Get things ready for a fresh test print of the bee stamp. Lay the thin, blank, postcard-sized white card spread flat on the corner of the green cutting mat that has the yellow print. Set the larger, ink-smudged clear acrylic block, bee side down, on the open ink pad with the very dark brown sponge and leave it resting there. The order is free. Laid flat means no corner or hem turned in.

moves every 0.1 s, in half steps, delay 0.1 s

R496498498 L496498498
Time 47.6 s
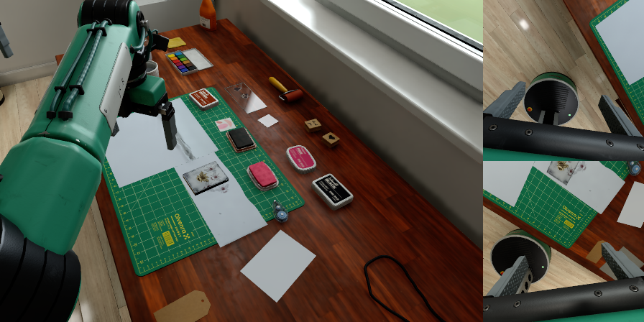C546 R458614372499600500596501470110e456569280 L353611445500600500595500470110e261567432

R512510492500502500500
R535530485500508500500
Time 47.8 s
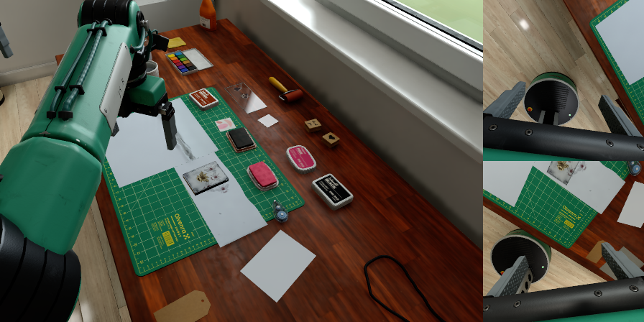C546 R458614372499600500595501470110e456569280 L353611445500600500595500470110e261567432

R555550478500512500500
R570562474500514500500
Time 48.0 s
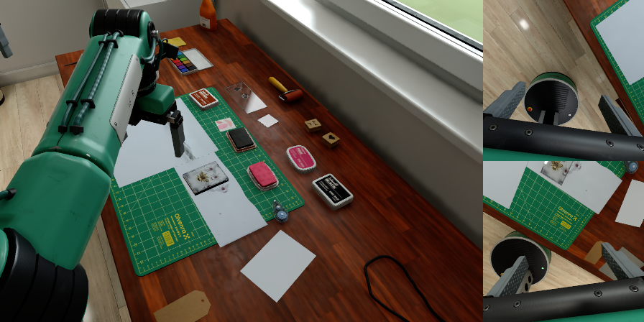C546 R463618371499600500594501467110e457572278 L352611445500600500595500470110e261567432

R576568470501516498500
R576568470499516497500
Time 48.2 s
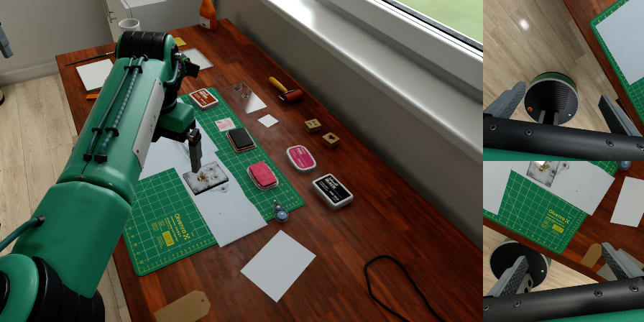C546 R471625368498600501592502462110e459579277 L353611445500600500595500470110e261567432

R576568470499516497500e506532492
R577568468499518497500
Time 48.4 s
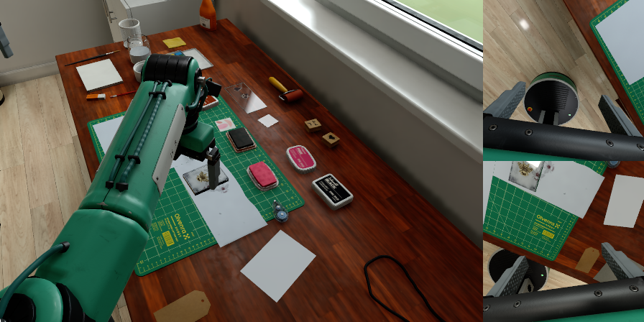C546 R479633365499600501590501457110e461586275 L353611445500600500595500470110e261567432

R577566468499518497500
R576566470499516497500
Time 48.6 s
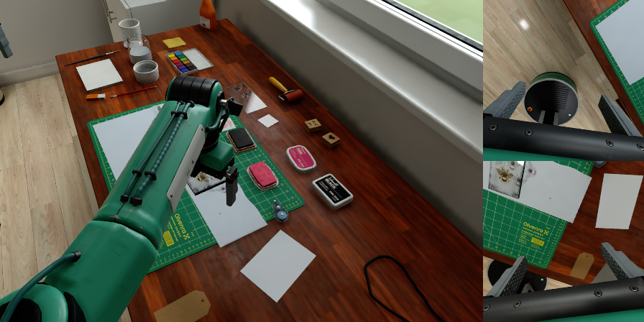C546 R486639363499600500588501452110e461588273 L352611445500600500595500470110e260567432

R579568469499516497500
R579568469501516498500
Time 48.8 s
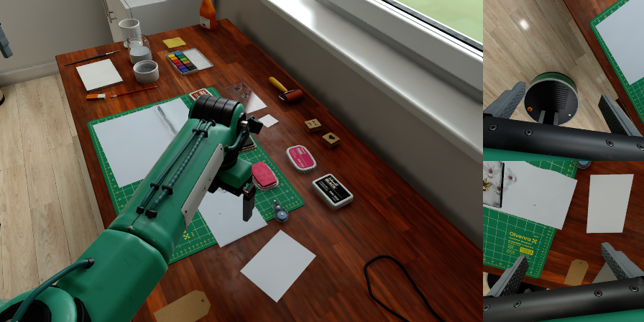C546 R496648360499600500584501446110e461589273 L352611445500600500595500470110e260567432

R576568470500516500500
R575568469498516499500
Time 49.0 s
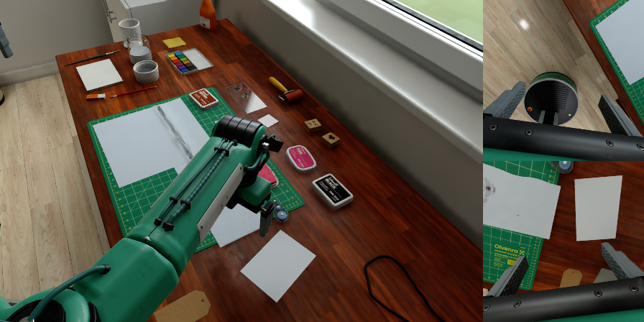C546 R505656357499600500580501440110e462592274 L353611445500600500595500470110e261567432

R571570472499514497500
R563568475501510498500
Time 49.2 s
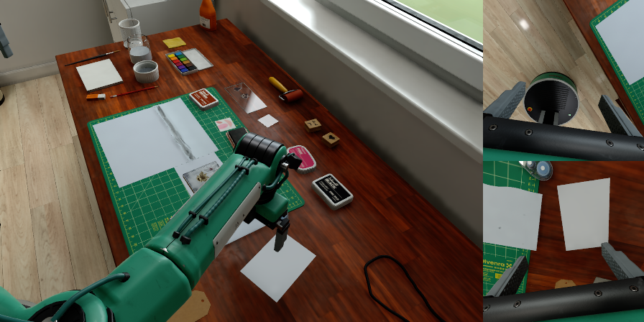C546 R513663354499600500577501436110e463597275 L353611445500600500595500470110e260567432

R553562478
R543554482499502497500
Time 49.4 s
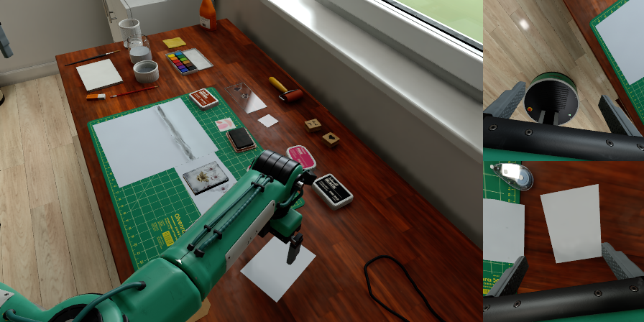C546 R520671352499600500575501434110e464603277 L353611445500600500595500470110e260567432

R525534489
R507512494
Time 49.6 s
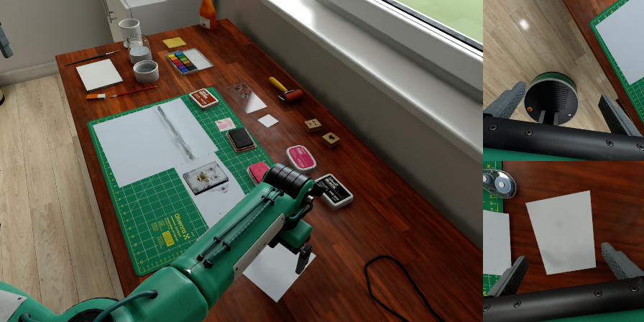C546 R525677350499600500574500433110e465609279 L353611445500600500595500470110e260567432

R499498497 L496498498
hold
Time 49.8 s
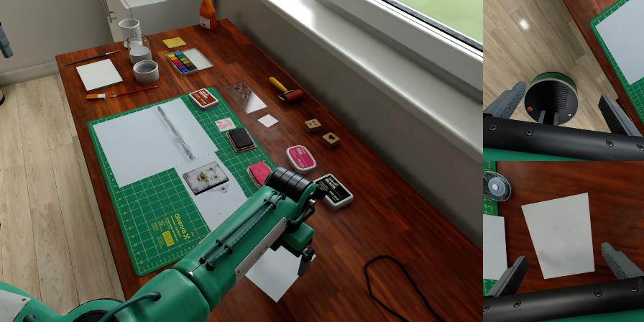C546 R525677350500600500574500433110e465611279 L353611445500600500595500470110e260567432

hold
R498510499
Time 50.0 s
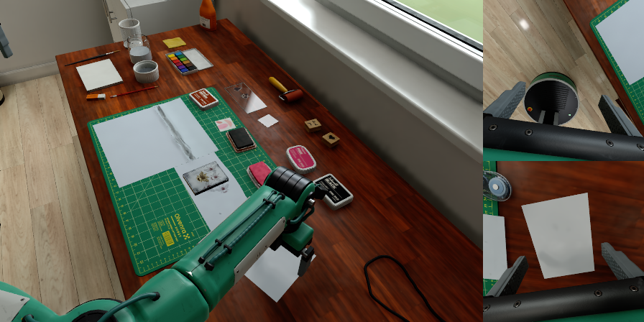C546 R525677350500600500574500433110e465611279 L352611445500600500595500470110e260567432

R499526502
R500534504
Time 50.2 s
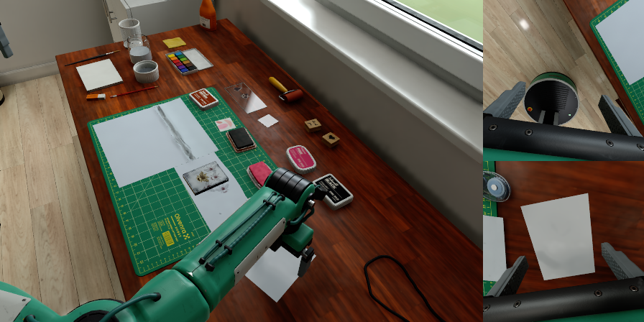C546 R525679350500600500574500433110e465612279 L353611445500600500595500470110e261567432

R498528504
R498520499
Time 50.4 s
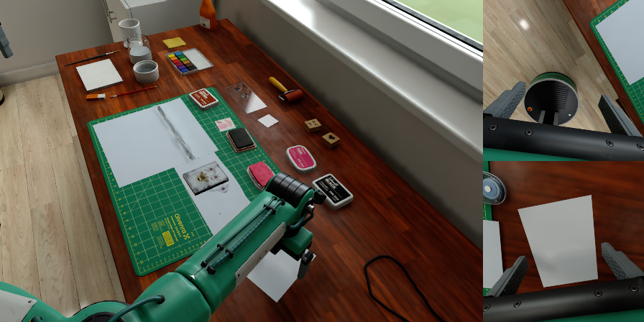C546 R526683351500600500574500433110e465615281 L353611445500600500595500470110e261567432

R496516498
R496514498
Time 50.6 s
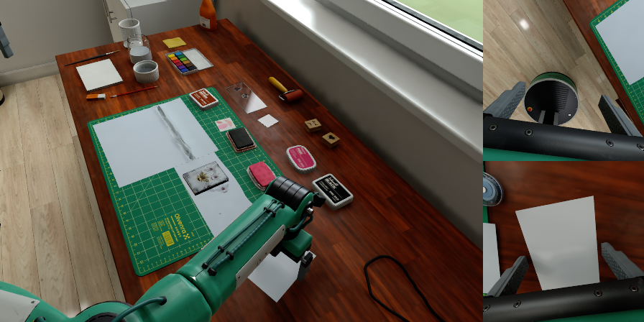C546 R526685351500600500574500433110e465617281 L353611445500600500595500470110e261567432

R497512497
R497508497
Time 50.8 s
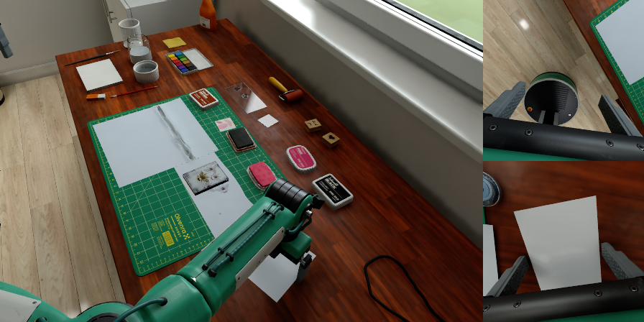C546 R526687351500600500574500433110e465618281 L353611445500600500595500470110e260567432

R497504497500500500485
hold
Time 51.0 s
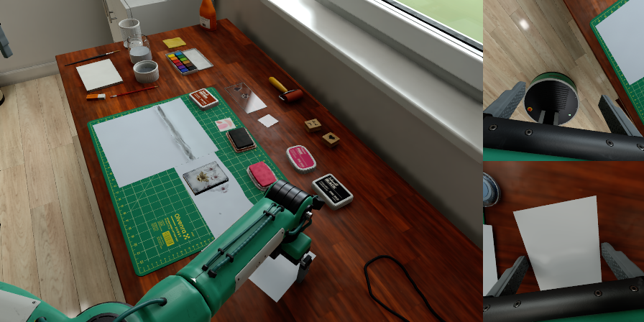C546 R526687351500600501574500433109e465618281 L352611445500600500595500470110e260567432

hold
R499504497
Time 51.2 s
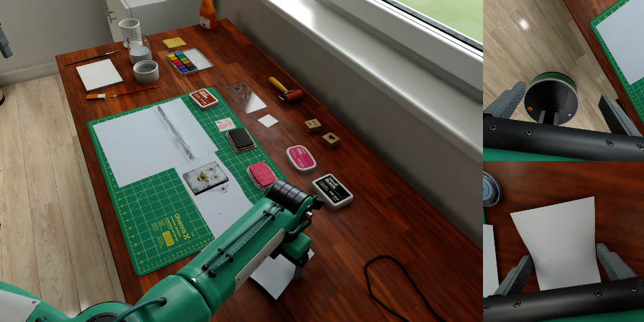C546 R526687351500600501575501433096e465618281 L352611445500600500595500470110e261567432

R499502497
R499490497
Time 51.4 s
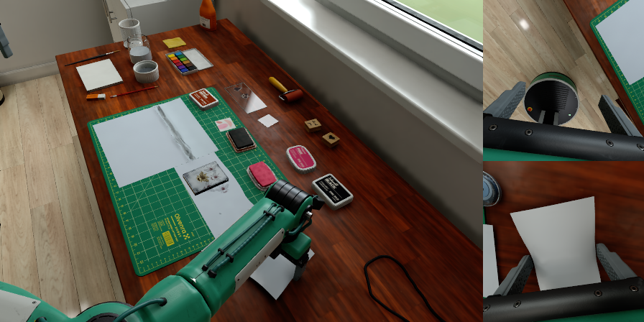C546 R526687351499600501575501433096e465618281 L352611445500600500595500470110e261567432

R499476497
R497458497
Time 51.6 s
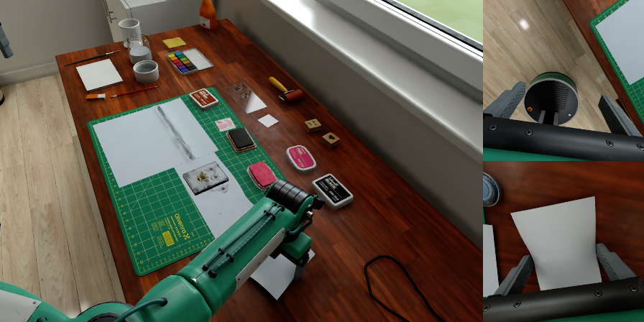C546 R526686351500600500574500433095e465618281 L353611445500600500595500470110e261568432

R497448497
R496450498
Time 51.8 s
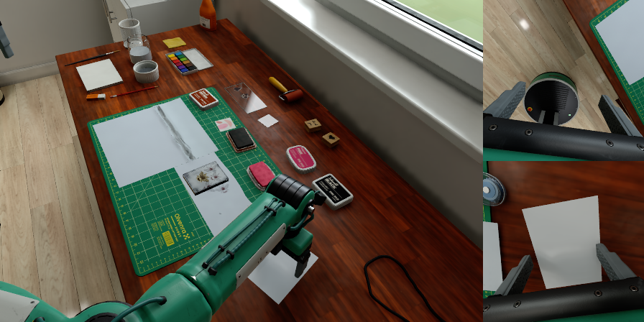C546 R526683351500600500574500433095e465616281 L353611445500600500595500470110e261568432

R496462498
R496478498
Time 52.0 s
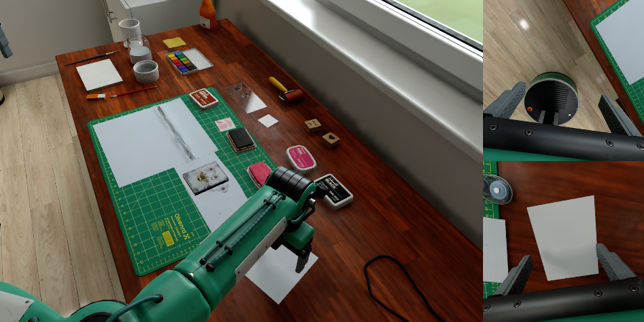C546 R526677351500600500575500433095e465614280 L352611445500600500595500470110e260567432

hold
hold
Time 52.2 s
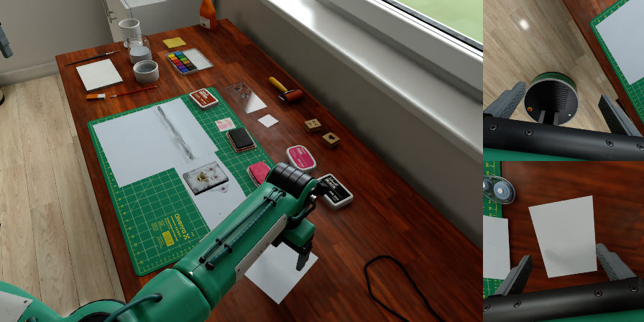C546 R526676351500600500575500433095e465614280 L353611445500600500595500470110e260567432

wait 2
R497496497
R495494496
hold
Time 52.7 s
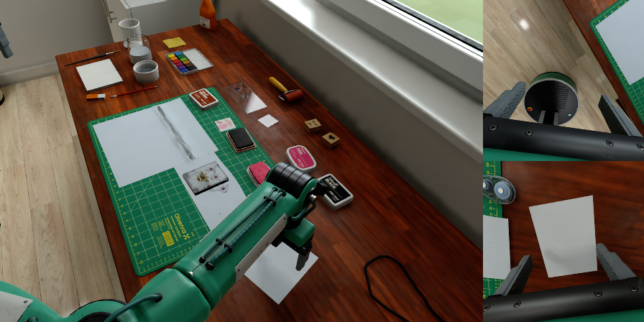C546 R526676351500600500575500433095e465613280 L353611445500600500595500470110e260567432

hold
hold
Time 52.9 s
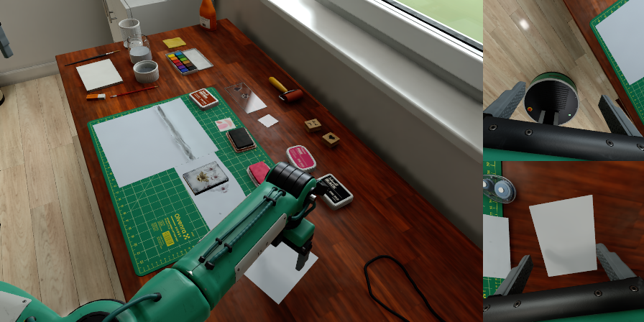C546 R526675351500600500575500433095e465613280 L353611445500600500595500470110e260567432

R501516494502500501515
R504532491502502501500
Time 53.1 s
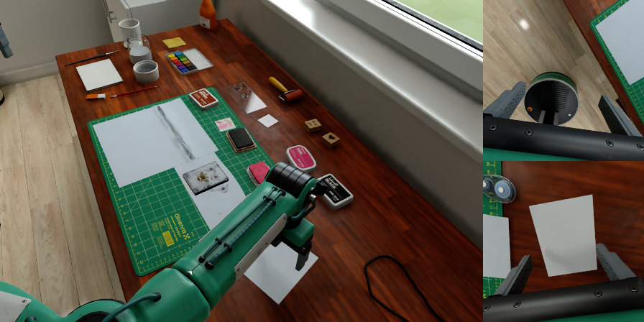C546 R525675351500600500575500433095e465613280 L353611445500600500595500470110e260567432

R504540491
R501534494
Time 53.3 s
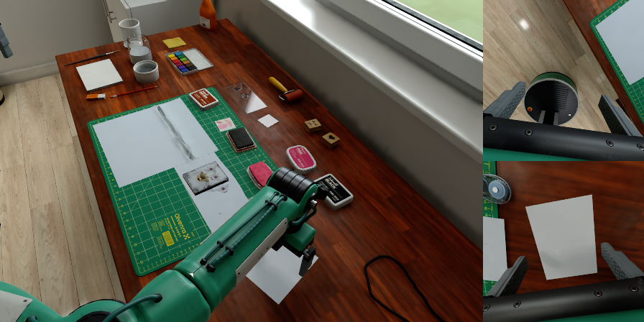C546 R526679350499600501574501433110e465614280 L352611445500600500595500470110e261567432

R497518497
hold
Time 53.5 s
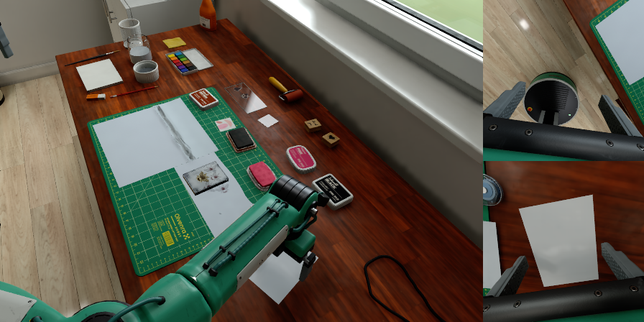C546 R527683350499600501574501433110e465615280 L353611445500600500595500470110e261567432

hold
hold
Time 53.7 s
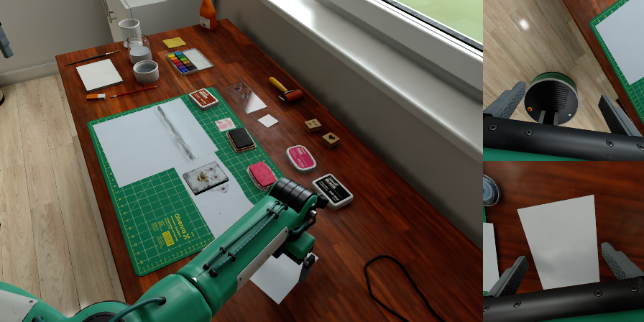C546 R527684350499600501574501433110e465615280 L353611445500600500595500470110e260567432

R499508497
R501518498
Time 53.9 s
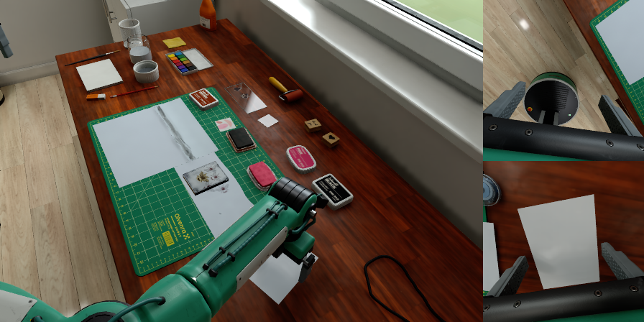C546 R527684350499600501574501433110e465615280 L352611445500600500595500470110e260567432

R501522498
R498516499
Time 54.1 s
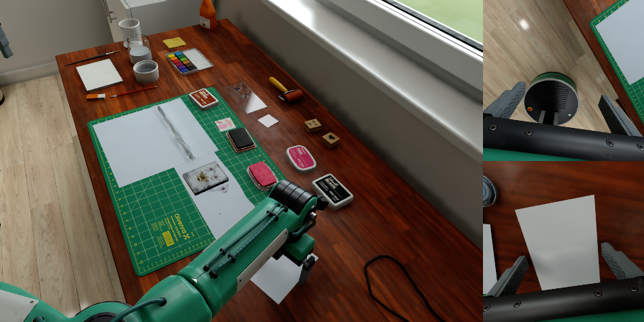C546 R527686350499600501574501433110e465617281 L353611445500600500595500470110e261567432

R497508497
R497506497500500500485
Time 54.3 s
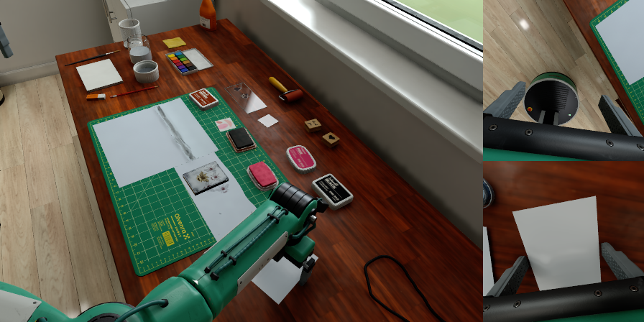C546 R527687350499600501574501433110e465618281 L352611445500600500595500470110e261567432

hold
hold
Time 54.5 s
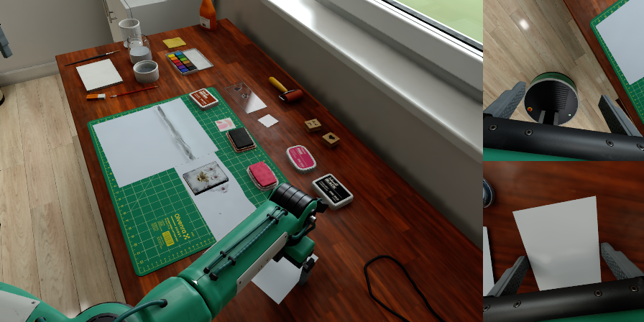C546 R527687350499600501574501433099e465618281 L352611445500600500595500470110e261567432

hold
R496500498
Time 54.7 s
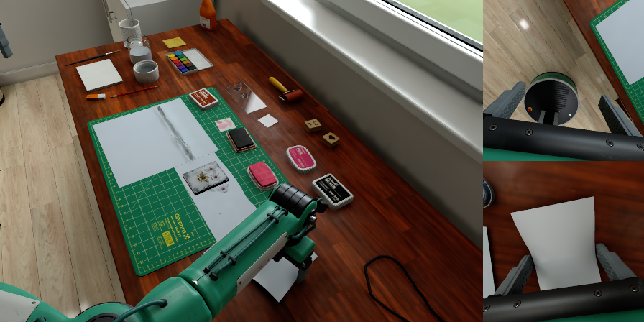C546 R527687350499600501574501433095e465618281 L352611445500600500595500470110e261568432

R496488498
R496470498
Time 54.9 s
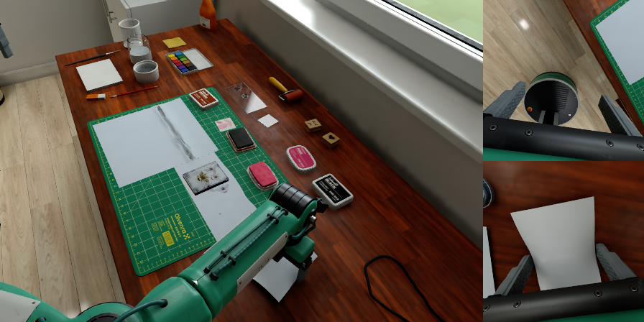C546 R527687350499600501574501433095e465618281 L353611445500600500595500470110e261568432

R497450497
R497446497
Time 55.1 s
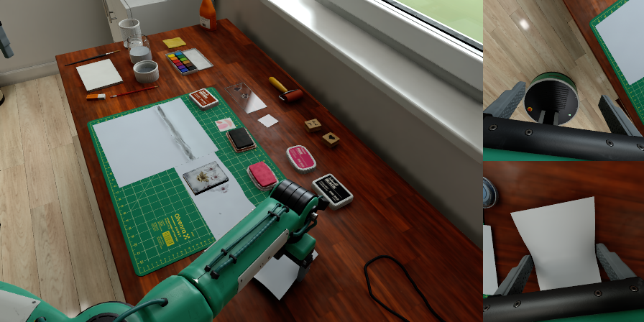C546 R527684350499600501574501433095e465617281 L353611445500600500595500470110e261568432

R496452498
R496466498
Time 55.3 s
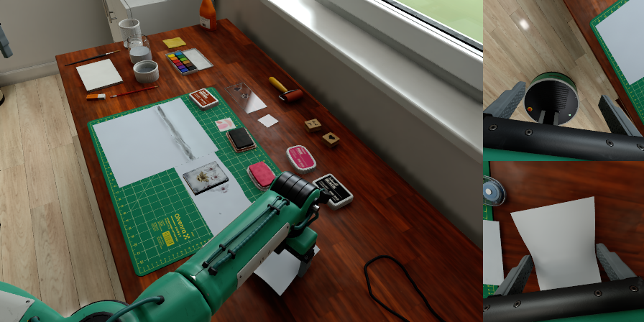C546 R527679350499600501574501433095e465614280 L352611445500600500595500470110e260567432

R496482498
hold
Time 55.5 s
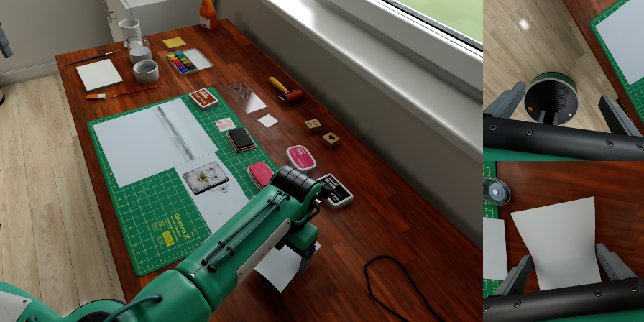C546 R527676350499600501574501433095e465613280 L353611445500600500595500470110e260567432

hold
hold
R470498509500504500500
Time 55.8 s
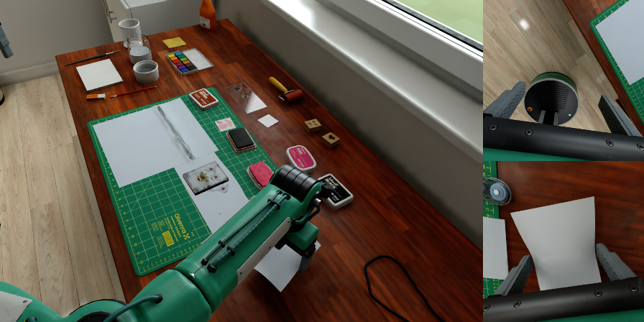C546 R527676350499600501574501433095e465613280 L353611445500600500595500470110e261567432

R440496522500508500500
R416496533501512498500
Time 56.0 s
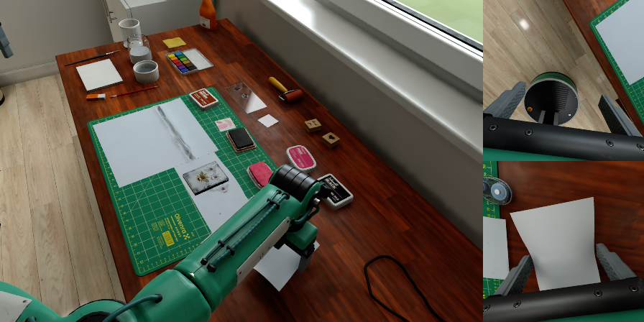C546 R525676351499600501573502432095e465612279 L353611445500600500595500470110e261567432

R403496536501514498500
R398498538500514500500
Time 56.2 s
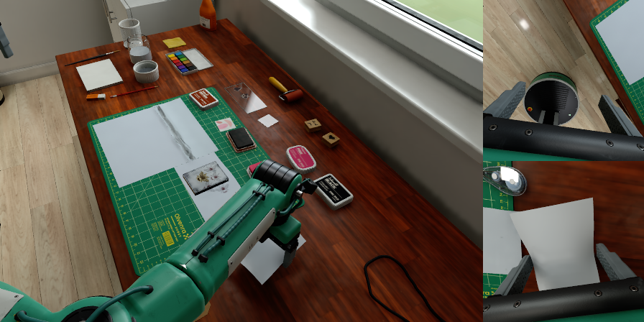C546 R517676354499600501570501429095e464605278 L353611445500600500595500470110e260567432

R399498541502514501500
R399498541502514501500
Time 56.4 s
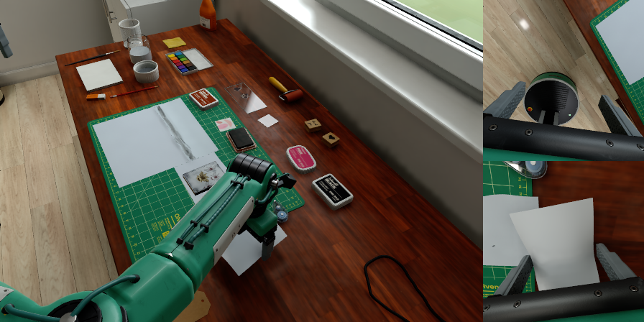C546 R509676357500600500567500426095e464601277 L352611445500600500595500470110e261567432

R398496538502514501500
R397498540502514501500
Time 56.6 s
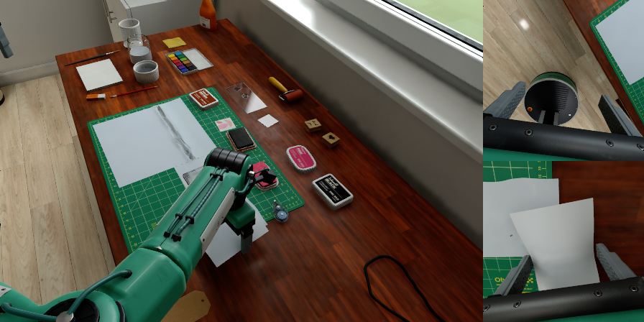C546 R495676363500600501562501422095e464600277 L353611445500600500595500470110e261567432

R399498541500514500500
R399500541500514500500
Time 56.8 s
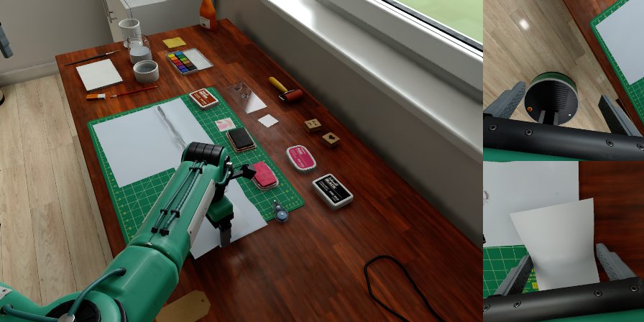C546 R485676367500600501558501419095e464602277 L353611445500600500595500470110e261567432

R400500539502514501500
R403506538502514501500
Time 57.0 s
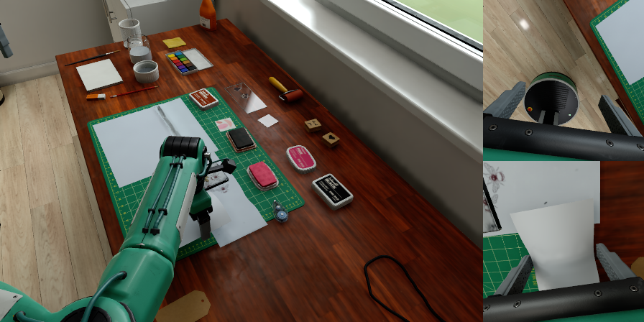C546 R474676371500600501554500416095e465609279 L353611445500600500595500470110e261567432

R413516534499512502500
R439534524499508502500
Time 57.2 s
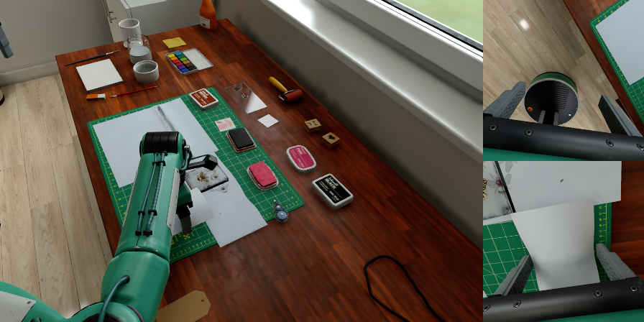C546 R464676375500600501549501413095e465618282 L353611445500600500595500470110e261567432

R467548512
R486544503
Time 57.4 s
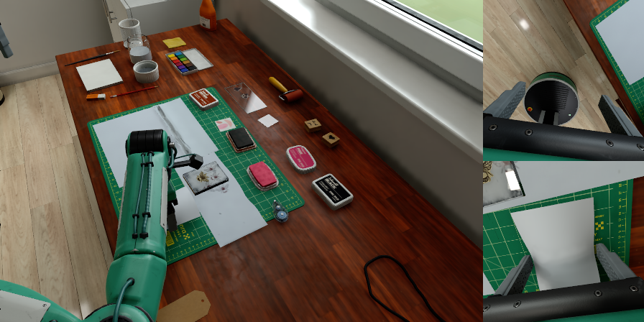C546 R457680378499600501546501411095e465627285 L353611445500600500595500470110e261567432

R494530499500500500515
R496514498
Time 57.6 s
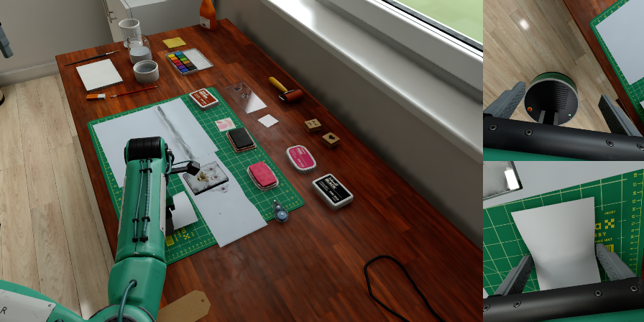C546 R455685379499600500546501411095e464630286 L353611445500600500595500470110e261567432

hold
hold
